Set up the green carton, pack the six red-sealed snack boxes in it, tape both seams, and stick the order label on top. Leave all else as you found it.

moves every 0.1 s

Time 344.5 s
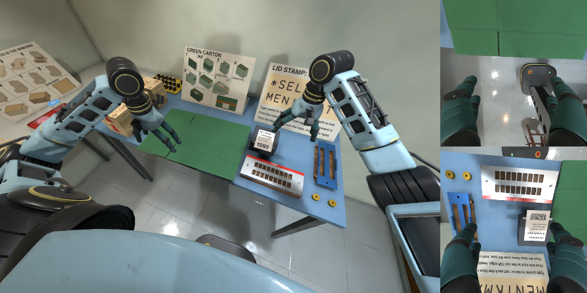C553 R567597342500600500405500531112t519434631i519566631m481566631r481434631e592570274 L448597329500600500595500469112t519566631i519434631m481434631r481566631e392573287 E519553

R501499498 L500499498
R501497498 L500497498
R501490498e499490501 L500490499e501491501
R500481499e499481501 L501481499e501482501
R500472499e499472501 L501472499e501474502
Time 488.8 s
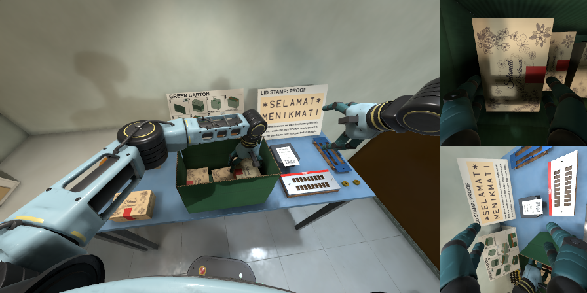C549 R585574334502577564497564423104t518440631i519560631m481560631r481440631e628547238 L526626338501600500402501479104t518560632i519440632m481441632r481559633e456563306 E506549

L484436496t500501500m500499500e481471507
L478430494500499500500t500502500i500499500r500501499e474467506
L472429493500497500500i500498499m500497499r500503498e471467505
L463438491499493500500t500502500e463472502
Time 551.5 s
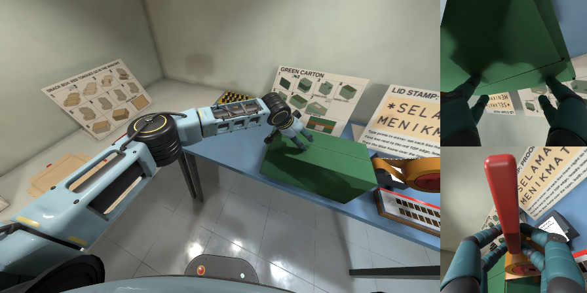C549 R672577303511525596555579473016t518483630i519515629m481517630r481485630e615573194 L572596351564571530458500591103t518559631i519439631m481449633r481551633e466557305 E506549

R470452514489499472500e505468493 Lt501498501i500505502m500496499r500504499
R464457517489499472500 Lt501499501m500495499r500505499
R457462519489499472500 Lt501499500i500503501m500495499r500504499
R453465521489499473500 Lr500503499
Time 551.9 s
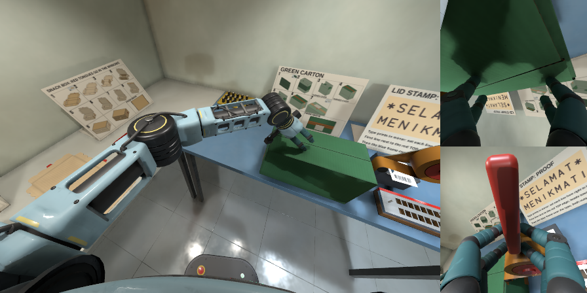C549 R662563308519533593577554465016t518483630i519515630m481517630r481485630e616562191 L572597351564571530457500590103t517559631i519440631m481445632r481555632e467557305 E506549

R450467522489499474500e507475506 Lt501500500m500497499r500503499
R450469523489499474500e510481512
R452472521489499475500e513488520 Li500502501
R456478520490500476500e514488523 Lm500499500
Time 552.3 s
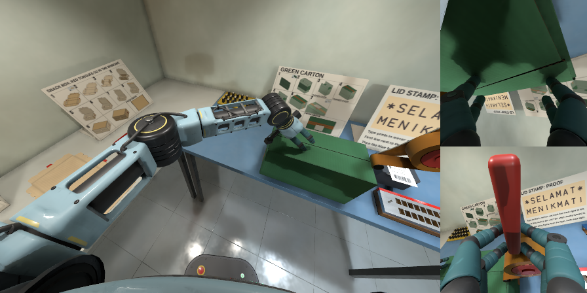C549 R646553315529537588589524461016t518483630i519515630m481516630r481485630e619554194 L572597351564571530457500590103t517559631i519440631m481442631r481558632e467557305 E506549

R461487517491500479500e514490523 Lm500499500r500501500
R466495515493500482500e511491521
R469501513494500485500e510494520
R471504512495500487500
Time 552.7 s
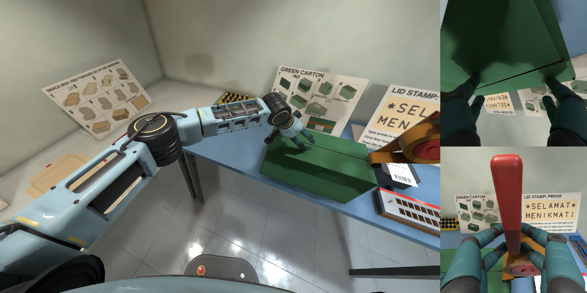C549 R635550320538538585591500459016t518483630i519515630m481516630r481484630e623551201 L572596351564571530457500590103t517559631i519439631m481441631r481559632e467557304 E506549

R471504512496500491500
R471503513
R470501513498500497500 L500499499501501500500
R470501513 L499494498501503500500t501497501i500506501m500504501r500496501
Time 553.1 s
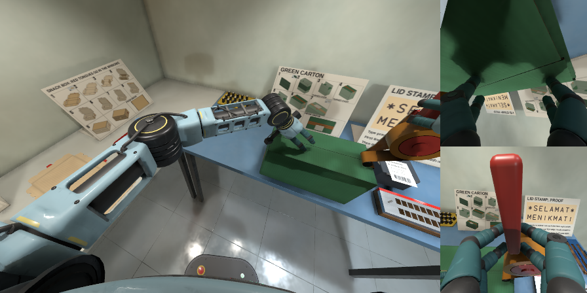C549 R625551324541537583591491459016t518483630i519515630m481516630r481484630e626550209 L573597351564571530458500591103t518559631i519440631m481441631r481559632e467557304 E506549

R471501513 L497487494501505500500t501493501i500512502m500511502r500490502
R471501512 L493481486500506500500t500488502i500520502m500519502r500482502
R469501512 L486481471500506500500t500482501i500529501m500529501r500472501
R469501512499499499500 L481486460502506500500t500499498i500499498m500499498r500501498
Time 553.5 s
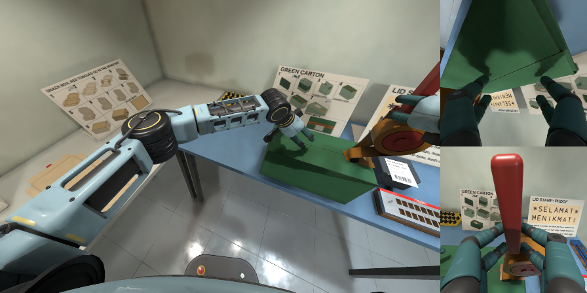C549 R616551328541537583591490459016t519483630i519515630m481516630r481484630e628549217 L571592347566571526463500593074t518548633i519457633m481457634r481544634e463555305 E506549

R469501513 L480493456505507499500t500502498i500495498m500494498r500505498e465492509
R471501512499500498500 L484500459510507497500t500504498r500510497
R475501511 L490505467516509495500
R478501509499500499500 L496510475521510494500t500499500r500501499
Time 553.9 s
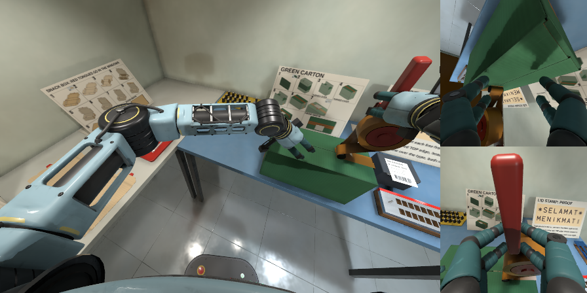C549 R607551332542537583591488460016t519483630i519515630m481516630r481484630e629549228 L566591334569566529469491595079t518548631i519453632m481452632r481547631e452553308 E506549

R480501508i500473486r500530483 L500513480525512493500
R480501508499500499500 L502515483527512493500
R481501508499500499500 L503515483528512492500
R480501508 L502515484529512491500
